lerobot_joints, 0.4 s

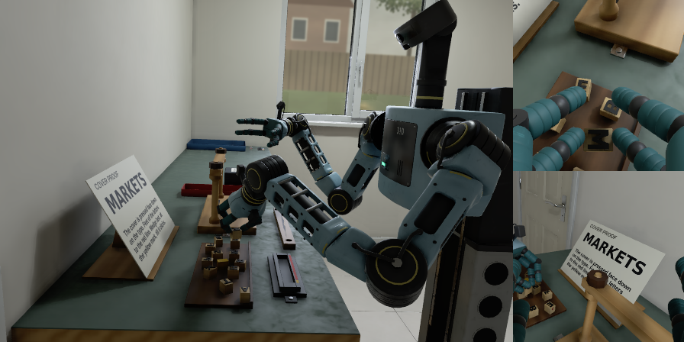R joints 9 18 38 127 -88 86 -135, 453 -280 283, 67 74 -7, 74 -65 19, 112, tips 19 -66 131, 19 66 131, -19 66 131, -19 -66 131. L joints 36 28 -38 109 -119 72 -108, 503 7 90, 29 -66 -69, -92 -39 0, 18, tips 19 17 131, 19 -17 131, -19 -19 131, -19 19 132. Torso joints 647. Base. Camera 496 932 403, -4 -98 -19, -100 3 5
{"right_j1.pos": 9.5, "right_j2.pos": 18.2, "right_j3.pos": 38.3, "right_j4.pos": 126.5, "right_j5.pos": -88.4, "right_j6.pos": 86.2, "right_j7.pos": -135.4, "right_grip.pos": 100, "right_thumb_x.pos": 18.6, "right_thumb_y.pos": -65.8, "right_thumb_z.pos": 131.2, "right_index_x.pos": 18.6, "right_index_y.pos": 65.7, "right_index_z.pos": 131.2, "right_middle_x.pos": -18.6, "right_middle_y.pos": 65.7, "right_middle_z.pos": 131.2, "right_ring_x.pos": -18.6, "right_ring_y.pos": -65.7, "right_ring_z.pos": 131.2, "left_j1.pos": 36.1, "left_j2.pos": 28.0, "left_j3.pos": -38.4, "left_j4.pos": 108.7, "left_j5.pos": -118.5, "left_j6.pos": 72.1, "left_j7.pos": -107.5, "left_grip.pos": 16, "left_thumb_x.pos": 18.6, "left_thumb_y.pos": 17.4, "left_thumb_z.pos": 131.0, "left_index_x.pos": 18.6, "left_index_y.pos": -16.9, "left_index_z.pos": 131.2, "left_middle_x.pos": -18.6, "left_middle_y.pos": -18.8, "left_middle_z.pos": 131.3, "left_ring_x.pos": -18.6, "left_ring_y.pos": 18.9, "left_ring_z.pos": 131.5, "t1.pos": 647.1, "forward.pos": 0.0, "left.pos": 0.0, "turn_left.pos": 0.0}

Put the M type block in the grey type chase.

{"right_j1.pos": 9.5, "right_j2.pos": 18.2, "right_j3.pos": 38.3, "right_j4.pos": 126.5, "right_j5.pos": -88.4, "right_j6.pos": 86.1, "right_j7.pos": -135.4, "right_grip.pos": 100, "right_thumb_x.pos": 18.6, "right_thumb_y.pos": -65.8, "right_thumb_z.pos": 131.2, "right_index_x.pos": 18.6, "right_index_y.pos": 65.7, "right_index_z.pos": 131.2, "right_middle_x.pos": -18.6, "right_middle_y.pos": 65.7, "right_middle_z.pos": 131.2, "right_ring_x.pos": -18.6, "right_ring_y.pos": -65.7, "right_ring_z.pos": 131.2, "left_j1.pos": 32.4, "left_j2.pos": 27.4, "left_j3.pos": -39.4, "left_j4.pos": 122.4, "left_j5.pos": -140.1, "left_j6.pos": 77.6, "left_j7.pos": -78.5, "left_grip.pos": 17, "left_thumb_x.pos": 18.6, "left_thumb_y.pos": 17.3, "left_thumb_z.pos": 131.1, "left_index_x.pos": 18.6, "left_index_y.pos": -16.9, "left_index_z.pos": 131.2, "left_middle_x.pos": -18.6, "left_middle_y.pos": -16.0, "left_middle_z.pos": 130.5, "left_ring_x.pos": -18.6, "left_ring_y.pos": 15.9, "left_ring_z.pos": 130.5, "t1.pos": 646.9, "forward.pos": -0.1, "left.pos": -0.1, "turn_left.pos": 0.0}
